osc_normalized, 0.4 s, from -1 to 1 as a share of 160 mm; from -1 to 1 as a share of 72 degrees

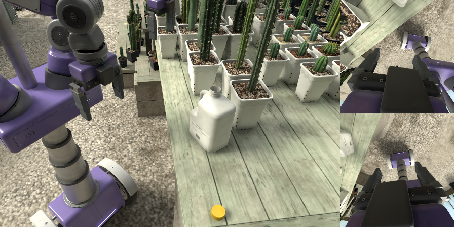R 429 1 418, 0 0 -100, 0 -100 0, 94. L 279 410 428, 0 0 -100, 0 -100 0, 94. Camera 847 -259 793, -47 59 -66, 78 62 0

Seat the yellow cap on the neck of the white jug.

[0.000, 0.000, 0.000, 0.000, 0.000, 0.000, -1.00, 0.414, -0.275, -0.221, 0.003, -0.065, -0.007, -1.00]
